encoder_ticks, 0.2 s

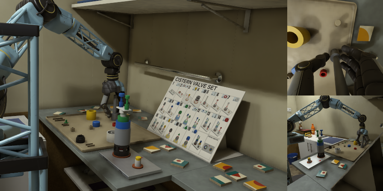R joints 23 55 -37 76 32 55 16, 641 -592 45, 1 -10 -99, 16 -98 10, 34, tips 0 -29 176, 30 27 178, 0 28 179, -30 28 178. Torso joints 500. Base. Camera -818 -86 447, 89 -41 -19, -40 -91 6
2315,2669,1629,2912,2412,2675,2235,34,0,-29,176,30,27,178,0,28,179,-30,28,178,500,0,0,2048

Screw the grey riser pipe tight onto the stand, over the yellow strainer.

2315,2669,1629,2912,2412,2675,2235,16,0,-22,176,30,21,178,0,26,179,-30,22,179,500,0,0,2048
